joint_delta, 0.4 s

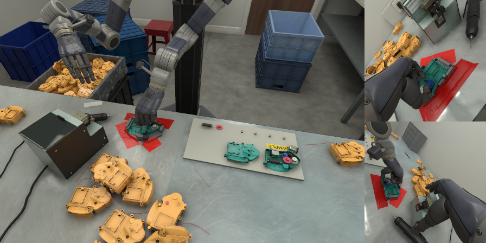R joints 55 34 -37 98 67 -84 -43, 513 -240 193, 24 24 -94, 66 67 34, 96, tips 15 -12 123, 21 106 124, 4 106 125, -13 107 122, -28 104 102. L joints -66 41 65 78 -24 -62 -22, 536 -32 36, -1 0 -100, -93 38 1, 7, tips 18 -31 106, 18 -63 108, 7 -43 74, -10 -41 64, -21 -39 58. Torso joints 565. Base. Camera 1067 217 611, -69 -15 -71, -22 98 0

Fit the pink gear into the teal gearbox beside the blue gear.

R500499499500499501499500 L502473537607545431445501t500500500i500501500m500500501r500501502l500500502 T501
